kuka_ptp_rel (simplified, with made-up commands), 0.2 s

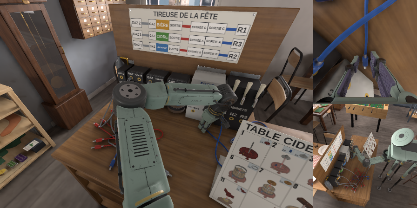R joints -46 103 97 103 -88 -79 -110, 776 -25 25, 21 10 -97, -77 63 -10, 30. Torso joints 601. Base. Camera 235 33 562, 72 30 -63, 38 -92 0

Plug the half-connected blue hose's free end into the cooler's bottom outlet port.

PTP_REL {A1 0.02, A2 -0.04, A3 0.03, A4 0.06, A5 -0.02, A6 -0.03, A7 -0.03}
GRIP(0.2)
